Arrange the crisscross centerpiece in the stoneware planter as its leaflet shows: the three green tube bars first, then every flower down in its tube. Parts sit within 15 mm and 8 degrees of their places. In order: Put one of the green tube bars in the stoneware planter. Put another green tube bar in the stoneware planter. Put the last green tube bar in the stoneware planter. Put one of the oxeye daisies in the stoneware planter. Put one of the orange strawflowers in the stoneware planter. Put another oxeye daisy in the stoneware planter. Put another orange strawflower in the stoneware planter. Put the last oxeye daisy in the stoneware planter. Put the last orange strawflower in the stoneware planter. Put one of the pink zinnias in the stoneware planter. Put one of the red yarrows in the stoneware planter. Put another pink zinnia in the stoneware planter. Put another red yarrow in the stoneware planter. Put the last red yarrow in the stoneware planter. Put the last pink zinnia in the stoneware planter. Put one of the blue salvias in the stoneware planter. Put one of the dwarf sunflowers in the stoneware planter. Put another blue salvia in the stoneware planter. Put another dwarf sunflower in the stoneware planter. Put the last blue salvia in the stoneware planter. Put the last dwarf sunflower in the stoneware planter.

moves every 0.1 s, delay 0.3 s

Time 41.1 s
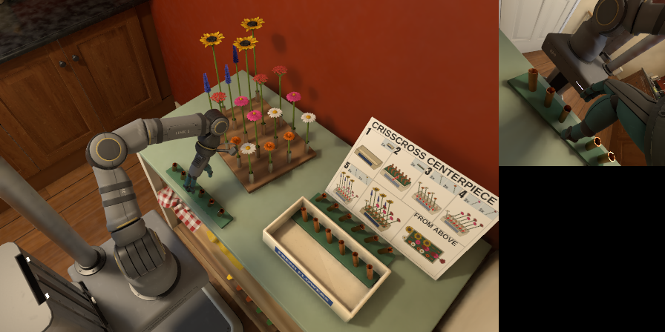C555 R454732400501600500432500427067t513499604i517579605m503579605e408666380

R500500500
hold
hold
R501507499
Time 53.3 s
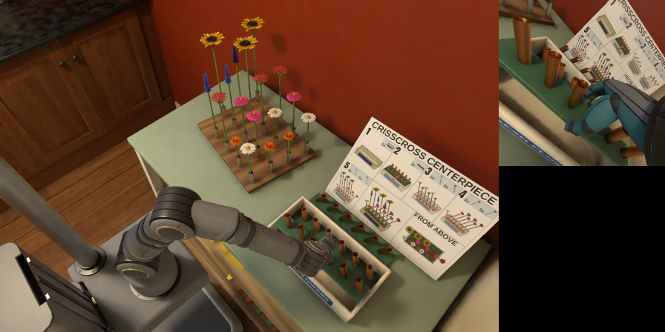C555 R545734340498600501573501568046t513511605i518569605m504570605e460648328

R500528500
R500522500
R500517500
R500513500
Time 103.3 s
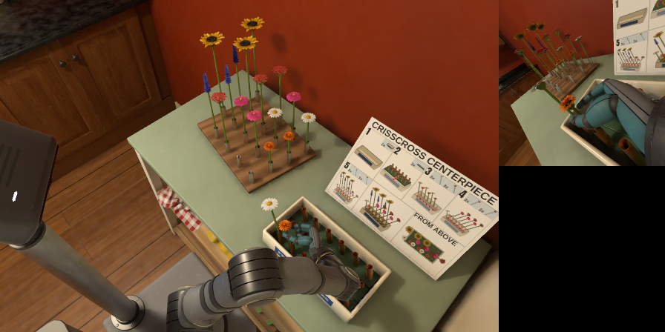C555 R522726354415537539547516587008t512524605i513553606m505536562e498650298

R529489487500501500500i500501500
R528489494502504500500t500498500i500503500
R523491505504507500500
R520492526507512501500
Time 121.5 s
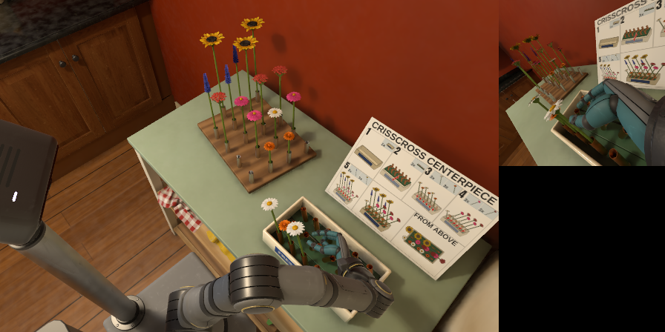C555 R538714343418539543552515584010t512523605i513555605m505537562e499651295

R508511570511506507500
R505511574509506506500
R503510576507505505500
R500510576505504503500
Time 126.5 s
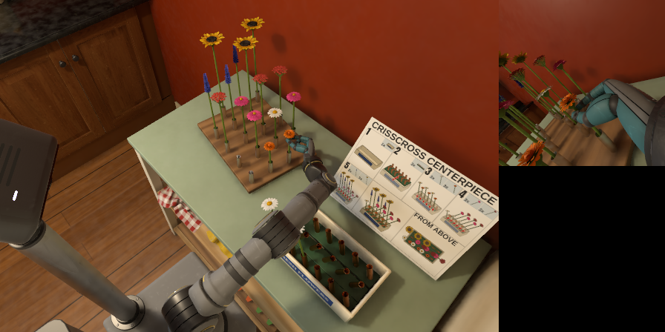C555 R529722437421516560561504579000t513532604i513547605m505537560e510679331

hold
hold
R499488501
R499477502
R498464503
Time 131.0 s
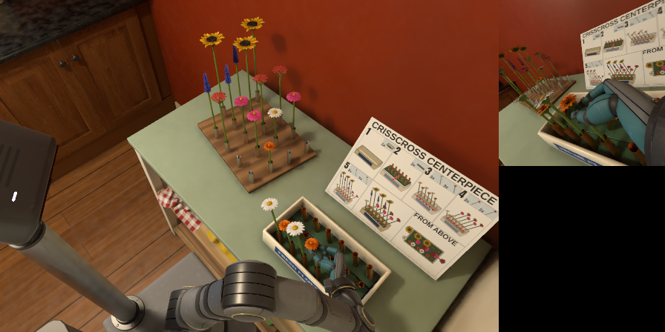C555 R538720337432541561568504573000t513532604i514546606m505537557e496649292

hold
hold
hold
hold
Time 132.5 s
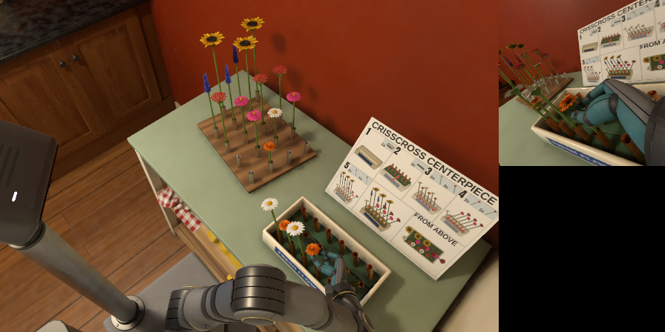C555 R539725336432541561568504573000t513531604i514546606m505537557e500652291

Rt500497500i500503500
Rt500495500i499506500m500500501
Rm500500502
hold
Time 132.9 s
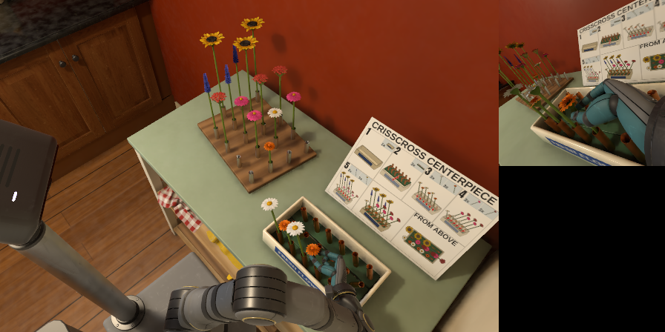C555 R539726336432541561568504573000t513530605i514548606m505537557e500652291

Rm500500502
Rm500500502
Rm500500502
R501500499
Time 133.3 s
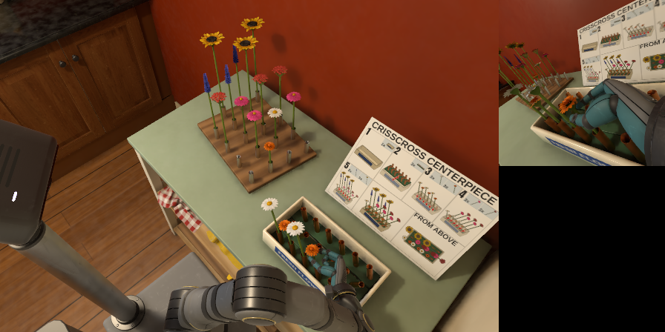C555 R539725336432541561568504573007t513525605i513553606m505537560e500652291

R506497494m500500501
R513494488t500498500i500501500m500500501
R522489481t500497500i500502499
R528486478
R528485484501500500500
R524486497501500501500i500501500
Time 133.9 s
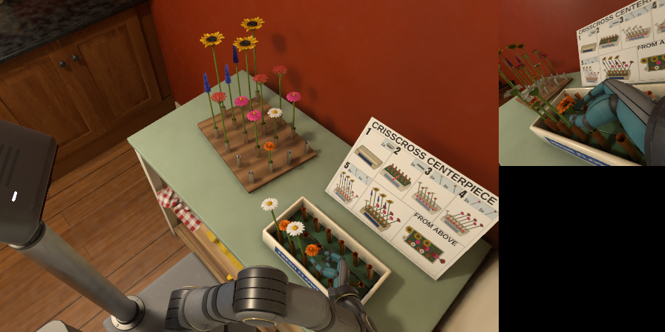C555 R541725335432541561568504573008t513525605i513554606m505537562e501652290

R518486519502501502500
R512487540503502502500
R506488557503503502500
R501489568503503502500
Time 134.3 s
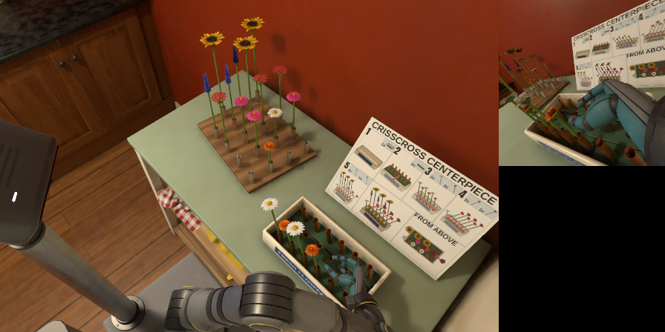C555 R550720330432540561568504573011t513522605i513556605m505537562e503654289

R498491572503503503500e497497524
R495492574503502503500
R494493574503502503500
R492494575503503502500
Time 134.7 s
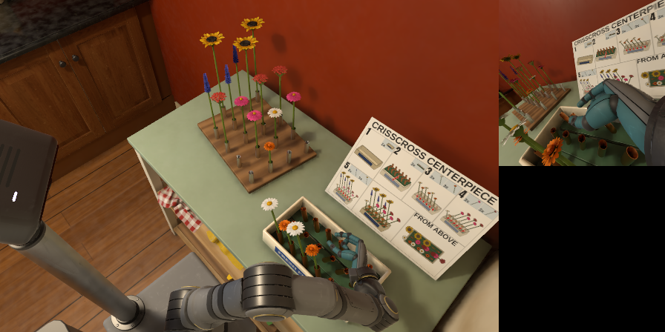C555 R552716347432537564569503572011t513522605i513556605m505537562e504654293

R491495574503503502500
R489496574503503502500
R487496574503502503500
R485497573503502503500
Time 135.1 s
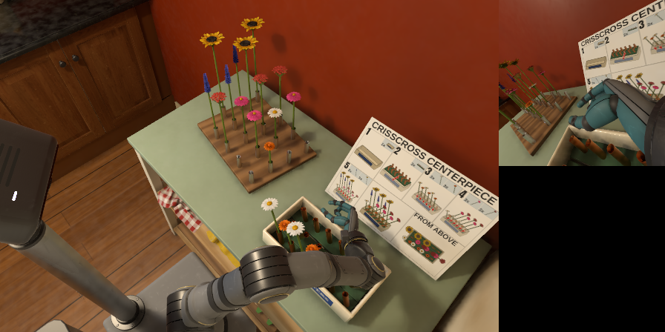C555 R550714367432533566570503571011t513522605i513556605m505537562e503654300

R483498573503502503500
R480499572503502502500
R477501572504502502500
R475502570504502502500
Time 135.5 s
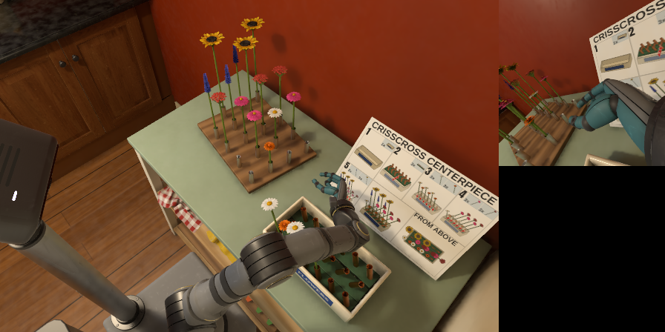C555 R546713394433528568572503570011t513522605i513556605m505537562e504656308

R473503569504502503500
R471503568503501503500
R470504567503501503500
R470505564503501503500
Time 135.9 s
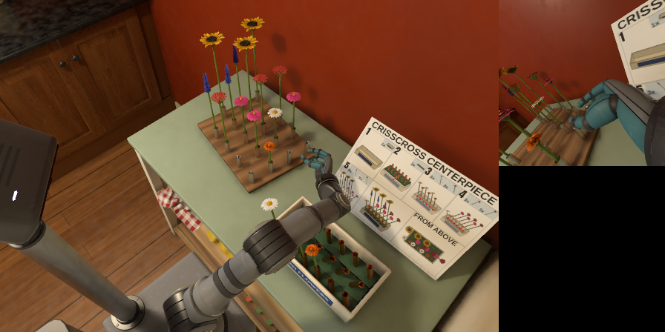C555 R539713416433524570573502569011t513522605i513556605m505537562e506661316

R473504554504502503500
R478504542
R486502525
R493501512
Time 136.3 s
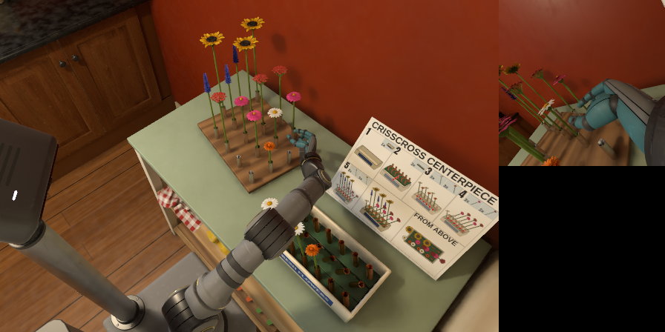C555 R529714437432519571573502568011t513522605i513556605m505537562e506668326

R498500504
hold
hold
hold
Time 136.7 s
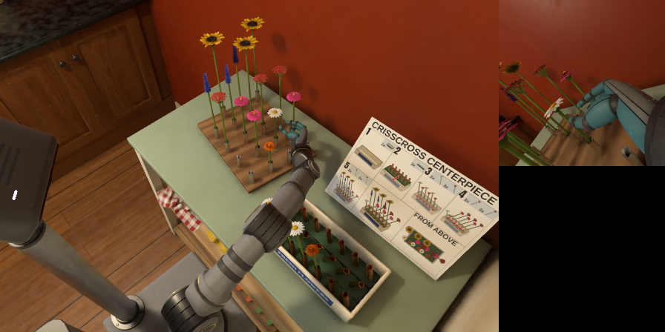C555 R525715446433517573574502567011t513522605i513556605m505537562e505673332

R496500505
R491501511
R486502516
R484503517
R485503516
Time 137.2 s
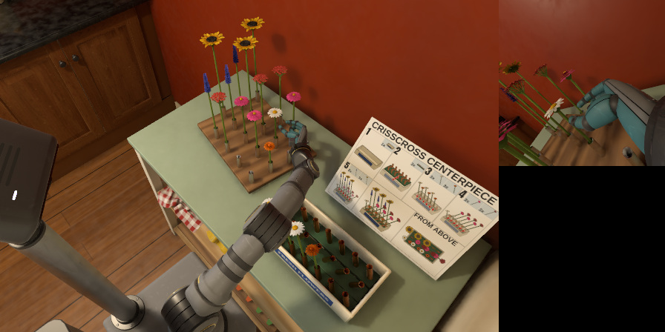C555 R525715446433517573574502567011t513522605i513556605m505537562e505673332

R486503515
R491501510
hold
hold
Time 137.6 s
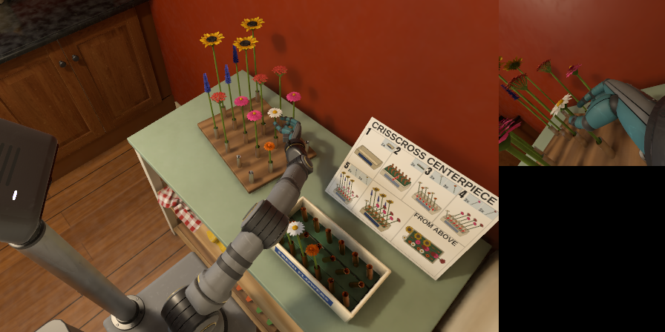C555 R520716451433517573574502567011t513522605i513556605m505537562e504675335

R500499500t500503500i500499500
Rt500505500i500496500
Rt500505500
Rt500505500i500496500
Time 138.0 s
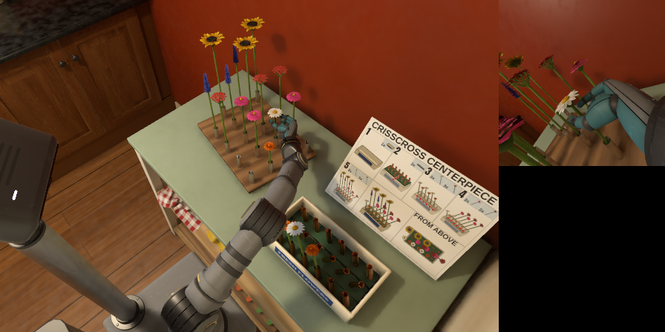C555 R517716454433517573574502567011t513522605i513556605m505537562e503676337

Rt500505500i500496500
Rt500505500i500496500
Rt500503500i500496500
Rt500504499i500496499m500500499
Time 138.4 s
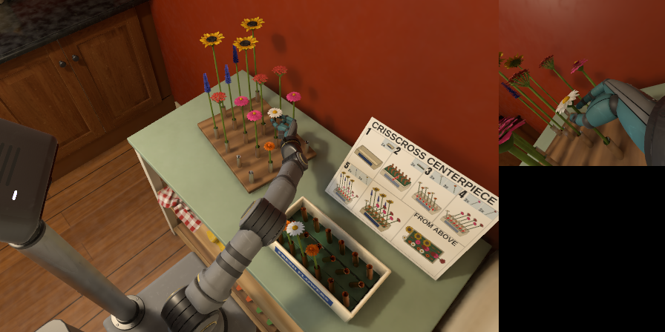C555 R517716454433517573574502567005t513527605i513552605m505537562e503676337

Rt500502500i500499500m500499500
R500495500t500502500i500498500
R500491500t500503499i500497499m500500499
R499487500m500500498
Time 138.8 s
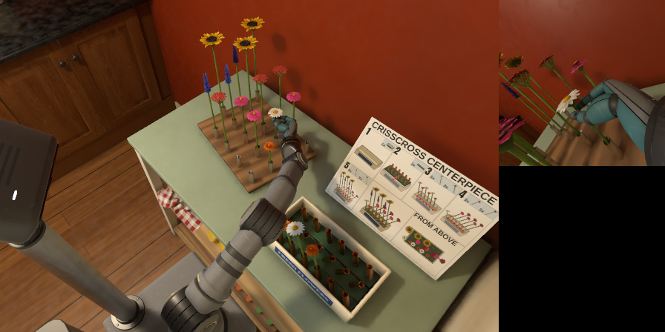C555 R517716454433517573574502567000t513532605i513548605m505537562e503676337

R499486500t501505499i501495499m500500497
Rt500504499
R500493500m500500498
Rm500501498
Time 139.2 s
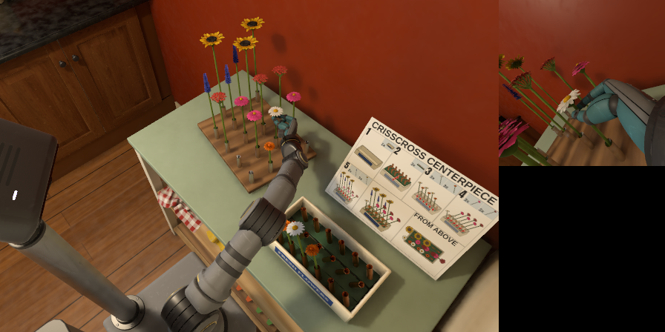C555 R517714454433517573574502567000t513533604i514547605m505536561e503675336

hold
hold
hold
hold
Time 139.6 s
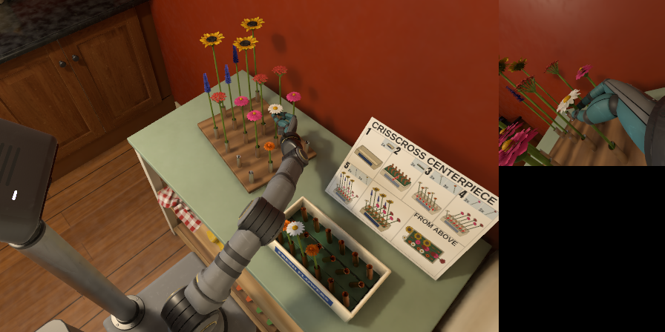C555 R517712455433517573574502567000t513533605i514546606m505536559e502674336

hold
hold
R501499499
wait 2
R501503498
R501507498
R501511498
R501511498i500497499
R501508498t500501500i500499500
Rt500499500i500501500
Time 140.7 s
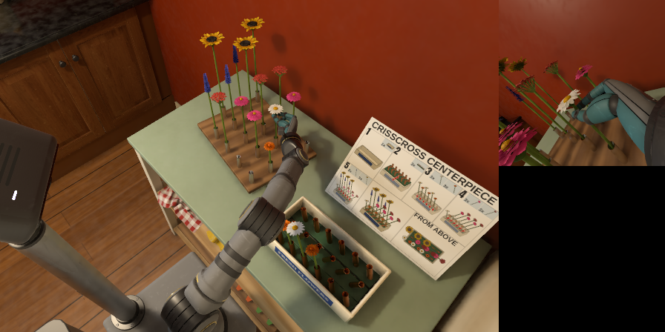C555 R517712454433517573574502567000t513533605i514546606m505537558e502674336

Rt500499500i500501500
Rt500498500i500502500
Rt500497500i500503500
Rt500494500i499505500m500500501
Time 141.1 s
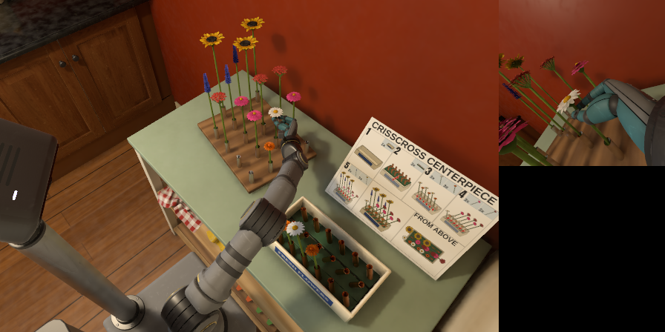C555 R517715454433517573574502567000t513532605i514547606m505537558e503675336

Rt500492500i499508500m500500502
hold
Rm500500502
Rm500500502
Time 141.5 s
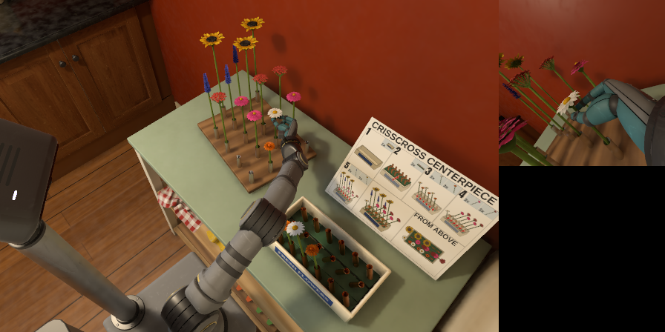C555 R517715454433517573574502567002t513529605i513550606m505537558e503675336

hold
Rm500500501
Rm500500501
R501500499
R505499495
R509499490
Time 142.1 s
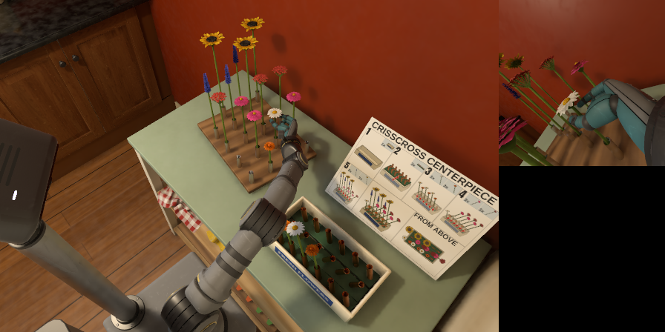C555 R517715454433517573574502567011t512523605i513556606m505537561e503675336

R514498484
R517497481
R517497481
R516497483
R511498488
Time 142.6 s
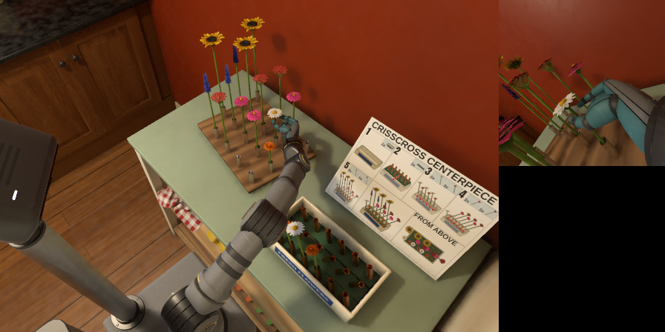C555 R519715452433517573574502567011t512523605i513557606m505537562e504675335

hold
hold
hold
hold
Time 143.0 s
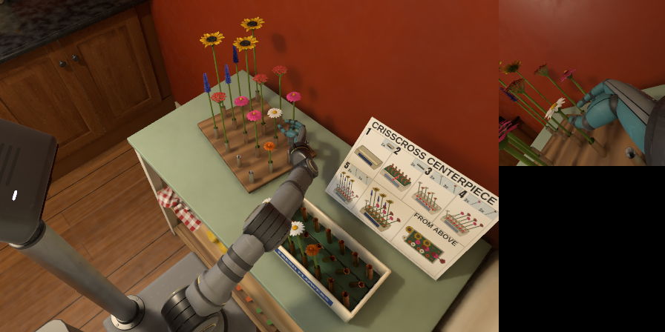C555 R524715447434517573574502567011t512523605i513557606m505537562e505673332

R495500505
R490501511
R485502515
R484503517
R485503516
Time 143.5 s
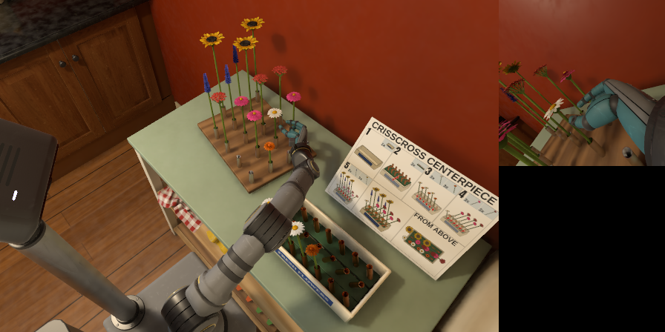C555 R524714446433517573574502567011t512523605i513557606m505537562e505673332

R487502515
R491501510
R495500505
hold
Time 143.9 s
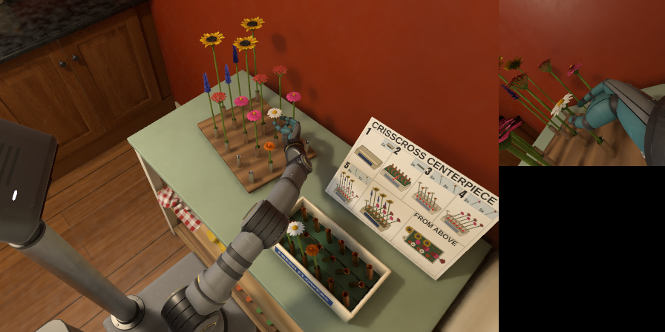C555 R520715451433517573574502567011t512523605i513557606m505537562e504675335

Rt500504500i500495500
Rt500506500i500493500
Rt500506500i500493500
Rt500506500i501494500
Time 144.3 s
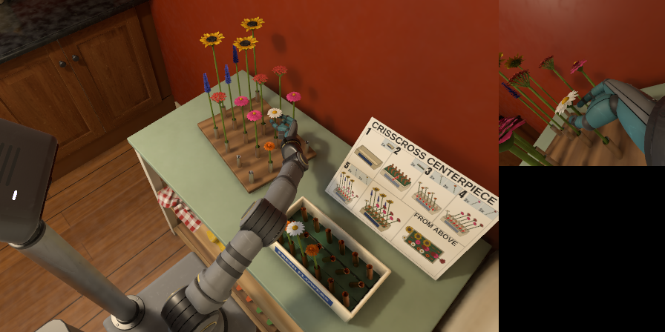C555 R518716454433517573574502567011t512523605i513557606m505537562e503676336

Rt500503499i500496499
Rt500505498i501493498m500499499
Rt500505500i501496500m500499501
R500495500t500501500i500498500
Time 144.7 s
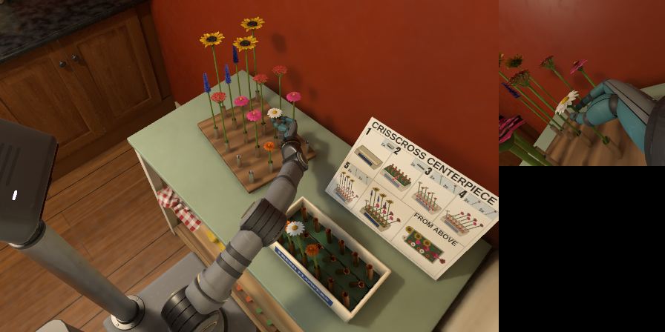C555 R517716454433517573574502567000t513530605i513548606m505537562e503676336

R500491500t501503499i501496498m500500499
R499487501t501504498i501494497m500500497
R499486501t501508498i501494498
R500489500m500500497
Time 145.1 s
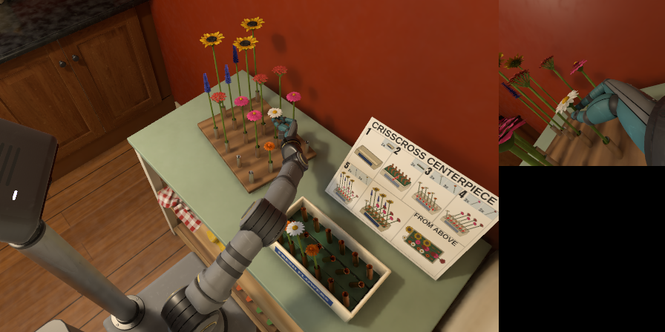C555 R517715454433517573574502567000t512531605i514546606m505536562e503676336

R500493500
hold
hold
R500489500
